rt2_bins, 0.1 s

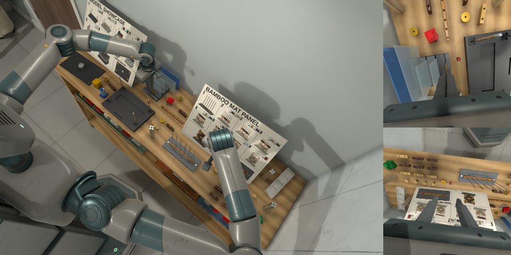R 467 -461 211, 24 -5 -97, 21 98 0, 55. L 670 19 61, 0 0 -100, -98 18 1, 2. Base. Camera 73 -467 1141, 42 15 -89, 50 -86 9

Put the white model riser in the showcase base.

0 129 122 127 128 127 127 146 122 129 129 128 128 128 255 128 128 128
